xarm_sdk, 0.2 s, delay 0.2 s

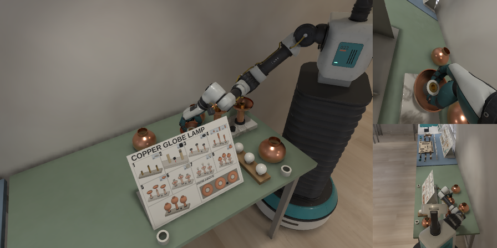R 471 -572 112, 0 0 -100, 39 -92 0, 38, tips 16 20 124, 25 73 125, 6 72 125, -9 42 57, -22 41 52. Base. Camera 1245 -202 857, -69 -35 -64, -42 91 -5
arm.set_servo_cartesian([471.2, -572.0, 112.2, 179.8, 0.0, 23.2])
arm.set_gripper_position(337)
arm.move_thumb(15.5, 19.9, 124.1)
arm.move_index(24.6, 73.4, 125.5)
arm.move_middle(6.1, 72.4, 125.5)
arm.move_ring(-9.4, 41.7, 56.6)
arm.move_little(-21.5, 41.2, 51.7)
base.move(0.0, 0.0, 0.0)

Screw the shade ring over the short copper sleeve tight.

arm.set_servo_cartesian([471.3, -572.3, 114.4, 180.0, 0.2, 58.9])
arm.set_gripper_position(435)
arm.move_thumb(15.0, 15.1, 124.2)
arm.move_index(23.6, 78.4, 125.5)
arm.move_middle(6.1, 78.9, 125.5)
arm.move_ring(-9.8, 41.1, 61.5)
arm.move_little(-21.4, 39.4, 56.9)
